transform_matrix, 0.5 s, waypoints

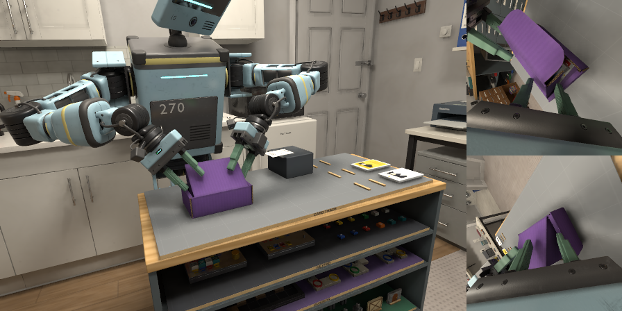R 516 -91 98, 27 58 -77, -27 -72 -64, 49. L 514 37 98, 29 -58 -76, -27 71 -65, 43. Base. Camera 1167 -229 343, -89 35 -28, 38 92 -5
right matrix: 0.922 -0.275 0.272 0.516 -0.385 -0.716 0.582 -0.091 0.035 -0.641 -0.766 0.098; gripper: 0.049
left matrix: -0.918 -0.273 0.289 0.514 -0.395 0.709 -0.584 0.037 -0.046 -0.650 -0.758 0.098; gripper: 0.043
base: 0.000 0.000 0.000

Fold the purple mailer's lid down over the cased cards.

right matrix: 0.958 -0.130 0.254 0.503 -0.252 -0.805 0.537 -0.083 0.135 -0.579 -0.804 0.100; gripper: 0.068
left matrix: -0.918 -0.273 0.289 0.513 -0.394 0.709 -0.584 0.037 -0.045 -0.650 -0.759 0.097
